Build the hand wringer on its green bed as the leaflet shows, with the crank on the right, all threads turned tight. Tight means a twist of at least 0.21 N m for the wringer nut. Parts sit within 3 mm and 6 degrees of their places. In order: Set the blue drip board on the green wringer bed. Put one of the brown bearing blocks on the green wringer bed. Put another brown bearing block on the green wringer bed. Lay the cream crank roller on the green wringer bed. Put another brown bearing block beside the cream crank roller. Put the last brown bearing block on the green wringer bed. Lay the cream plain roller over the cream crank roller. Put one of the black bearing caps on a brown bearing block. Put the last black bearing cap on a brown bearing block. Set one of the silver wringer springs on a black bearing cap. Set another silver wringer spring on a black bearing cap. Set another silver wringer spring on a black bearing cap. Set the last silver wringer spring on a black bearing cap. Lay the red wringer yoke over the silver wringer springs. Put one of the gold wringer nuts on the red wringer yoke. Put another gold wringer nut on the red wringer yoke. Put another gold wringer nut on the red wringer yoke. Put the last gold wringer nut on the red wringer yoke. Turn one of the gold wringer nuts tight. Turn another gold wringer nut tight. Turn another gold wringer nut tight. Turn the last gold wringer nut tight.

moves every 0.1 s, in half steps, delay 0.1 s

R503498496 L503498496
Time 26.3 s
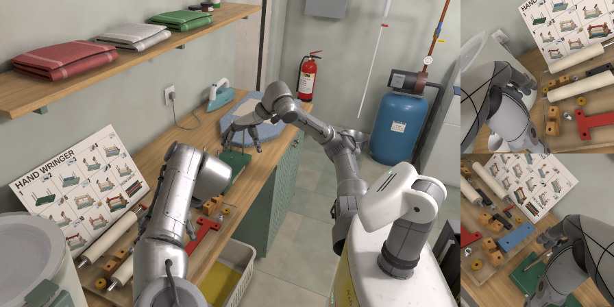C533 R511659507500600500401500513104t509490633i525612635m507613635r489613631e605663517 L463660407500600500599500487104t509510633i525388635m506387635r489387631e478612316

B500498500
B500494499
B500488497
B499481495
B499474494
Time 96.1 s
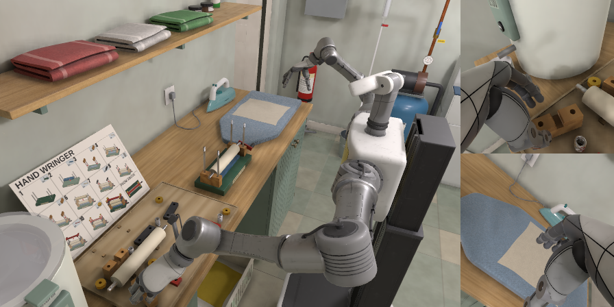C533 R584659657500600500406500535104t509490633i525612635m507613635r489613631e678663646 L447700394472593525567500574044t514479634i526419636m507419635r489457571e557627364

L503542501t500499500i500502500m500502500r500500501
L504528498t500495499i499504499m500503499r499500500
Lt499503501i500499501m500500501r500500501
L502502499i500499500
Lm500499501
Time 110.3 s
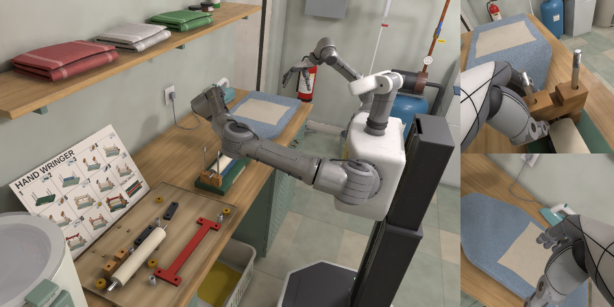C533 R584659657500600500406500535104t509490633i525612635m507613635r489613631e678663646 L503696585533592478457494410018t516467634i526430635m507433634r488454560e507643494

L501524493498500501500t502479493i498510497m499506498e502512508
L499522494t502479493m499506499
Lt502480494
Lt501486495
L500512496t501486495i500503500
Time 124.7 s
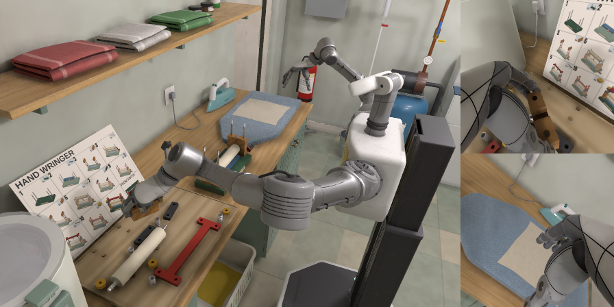C533 R584659657500600500406500535104t509490633i525612635m507613635r489613631e678663646 L436675452481591537581493558080t511498634i526401636m507401635r489453560e530615386

L551466580502540499500t501476499e503486505
L552468581502540499500t501476499
L552468581502540499500t501476499
L550470582502538499500t501476499
L550472582502538499500t501476500
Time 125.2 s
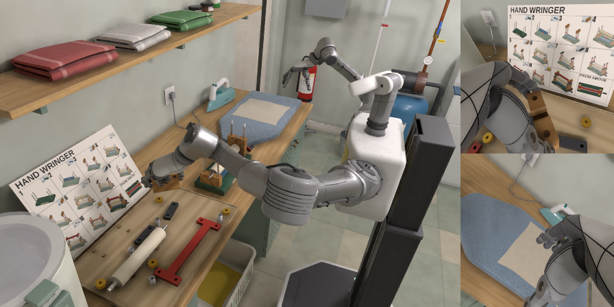C533 R584659657500600500406500535104t509490633i525612635m507613635r489613631e678663646 L450666473495591541596493527080t511498634i526401636m507401635r489453560e531612387

L553474583499540498500t501476500m499513499e487478527
L554474585500540500500t501476500e488474529
L555472588502540499500t501476499
L555476588502538499500t501476499
L557478592502538499500t501476499
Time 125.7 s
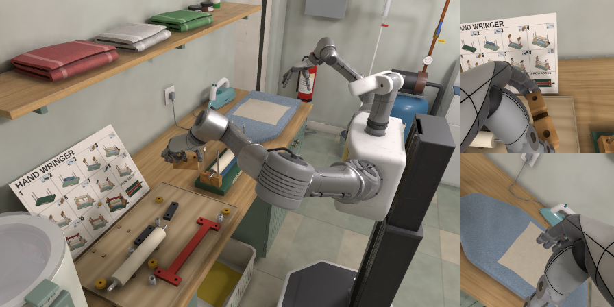C533 R585659657500600500406500535104t509490633i525612635m507613635r489613631e678663646 L464660496510591540599493492080t511498634i526401636m507401635r489453560e528606393

L557480592502536499500t501476499e477476551
L557484592502534499500t501476500
L556488590500532500500t501476500
L548496574500524500500t501476500
L532506549502516499500t501476499
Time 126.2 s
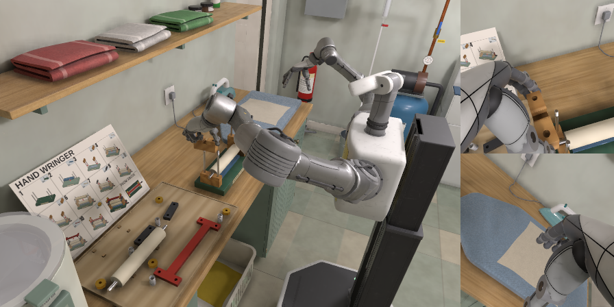C533 R585659657500600500406500535104t509490633i525612635m507613635r489613631e678663646 L479657519521591535593493463080t511498634i526401636m507401635r489453560e523601406

L517512523502508499500t501476499
L507508505502504499500t501476499
Lt501476499
Lt501476500
Lt501476500
